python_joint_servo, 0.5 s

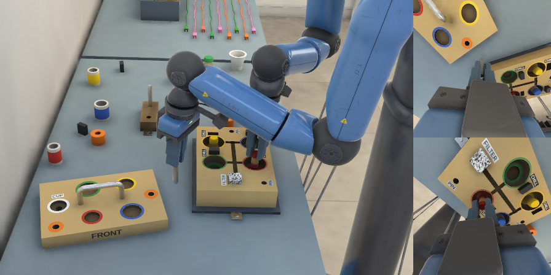R joints -57 -14 122 0 -102 -3, 234 24 89, 5 8 -100, 87 -50 0, 17. L joints -20 0 113 1 -107 -10, 422 89 113, 9 -5 -100, -50 -87 0, 11. Torso joints 795. Base. Camera 398 1070 827, -4 -83 -56, -100 2 4
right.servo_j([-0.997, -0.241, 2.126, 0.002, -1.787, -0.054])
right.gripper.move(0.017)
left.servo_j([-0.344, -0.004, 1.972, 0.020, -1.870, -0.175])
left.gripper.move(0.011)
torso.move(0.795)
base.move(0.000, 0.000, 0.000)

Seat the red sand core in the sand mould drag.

right.servo_j([-0.991, -0.246, 2.108, 0.009, -1.760, -0.058])
right.gripper.move(0.000)
left.gripper.move(0.000)
